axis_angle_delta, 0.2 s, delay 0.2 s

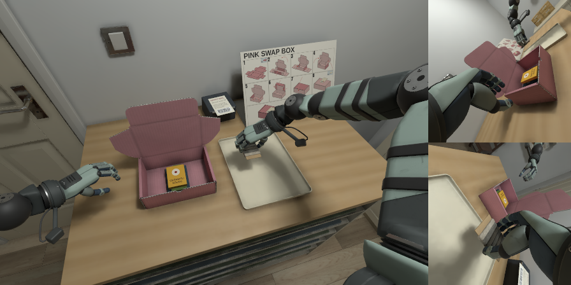R 531 -243 105, 23 3 -97, 0 100 3, 49, tips 13 7 105, 18 69 105, 3 69 105, -11 62 101. L 479 178 138, 28 -41 -87, -51 71 -49, 28, tips 12 -19 105, 18 -60 105, 3 -60 105, -10 -60 102. Base. Head -14 49. Camera 130 -19 637, 64 -16 -75, -25 -97 0

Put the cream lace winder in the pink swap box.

right position: -1.3 9.8 1.0; rotation: 1.00 -0.01 0.02 0.5; gripper: 3.5; thumb: 0.1 1.5 -0.1; index: 0.0 -1.0 -0.1; middle: 0.0 -0.4 0.0; ring: 0.0 0.0 0.0
left position: 0.0 0.0 0.0; gripper: 2.8; thumb: 0.0 0.0 0.0; index: 0.0 0.1 0.0; middle: 0.0 0.0 0.0; ring: 0.0 0.0 0.0
base: 0.0 0.0 0.0
head: 0.1 0.0
